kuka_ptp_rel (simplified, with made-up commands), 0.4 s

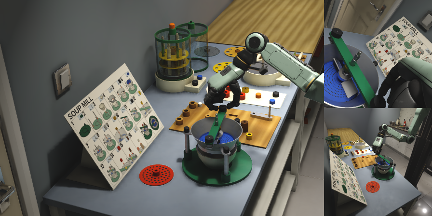R joints 9 6 109 29 -89 -44, 567 37 168, 2 2 -100, 75 66 3, 15, tips 22 32 129, 23 80 130, 8 53 89, -13 48 80. Torso joints 826. Base. Camera -66 1457 1059, 46 -74 -49, -87 -50 -6

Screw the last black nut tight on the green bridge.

PTP_REL {A1 1.61, A2 9.48, A3 -13.10, A4 10.37, A5 -15.06, A6 -27.91}
GRIP(14.8)
